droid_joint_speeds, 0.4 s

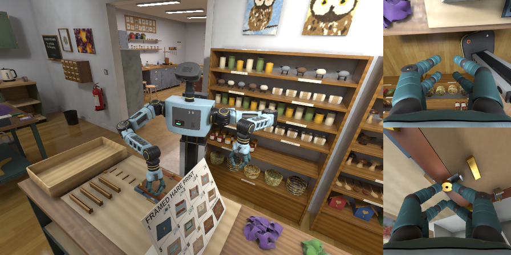R joints 72 23 -83 88 -111 78 113, 516 -25 65, 15 14 -98, -66 75 0, 15, tips 18 -16 130, 19 15 130, -19 6 127, -19 -7 127. L joints 67 101 -56 132 -79 95 -76, 320 372 212, 0 0 -100, -32 -95 0, 21, tips 18 19 131, 19 -19 131, -19 -19 131, -19 19 131. Torso joints 723. Base. Camera 1159 336 787, -87 -25 -42, -29 96 4

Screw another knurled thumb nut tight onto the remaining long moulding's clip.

[-0.05, -0.11, 0.05, -0.03, -0.26, 0.30, 1.47, 1.00, 0.000, 0.000, 0.000, 0.000, 0.000, 0.000, 0.000, 0.000, 0.000, 0.000, 0.000, 0.000, 0.00, 0.00, 0.00, 0.00, 0.00, 0.00, 0.00, 0.81, 0.000, 0.000, 0.000, 0.000, 0.000, 0.000, 0.000, 0.000, 0.000, 0.000, 0.000, 0.000, 0.000, 0.000, 0.000, 0.000]
